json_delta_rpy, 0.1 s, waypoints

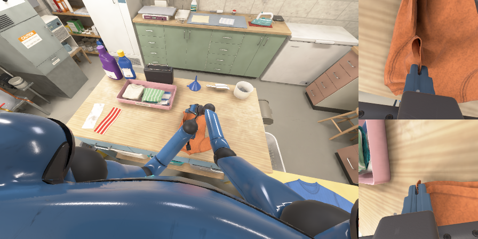R 648 69 43, 32 64 -70, 12 -76 -64, 3. L 420 44 68, 18 11 -98, 5 -99 -10, 4. Base. Camera 98 15 803, 52 11 -85, 21 -98 0

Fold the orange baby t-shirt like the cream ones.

{"right": {"position": {"x": 0.3, "y": -4.5, "z": -5.2}, "rotation": {"roll": 2.8, "pitch": 0.9, "yaw": 0.3}, "grip": 0.00}, "left": {"position": {"x": 0.1, "y": -8.8, "z": -12.7}, "rotation": {"roll": 1.0, "pitch": 1.5, "yaw": 1.5}, "grip": 0.06}, "base": {"forward": 0.3, "left": -0.5, "turn_left": 0.0}}
